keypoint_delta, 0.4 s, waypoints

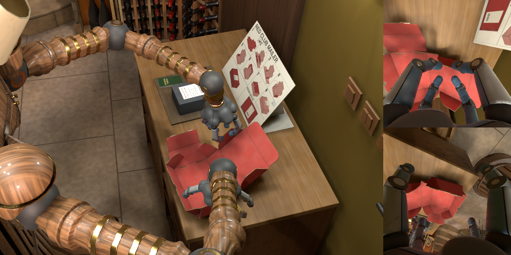R 83 1348 811, 0 96 27, -99 -4 14, 195, tips 0 -110 179, 110 0 179, 0 110 179, -110 0 179. L 117 1362 1120, 19 98 7, 36 -14 92, 40, tips 0 30 179, 30 0 179, 0 -30 179, -30 0 179. Base. Camera 2329, 0 77 64, 100 0 0

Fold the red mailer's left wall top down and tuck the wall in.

R507500488486491564494506448t500500500i499500500m500499500r500500500 L529535512506499505499502498t500500500i500500500m500500500r500500500 B500500500
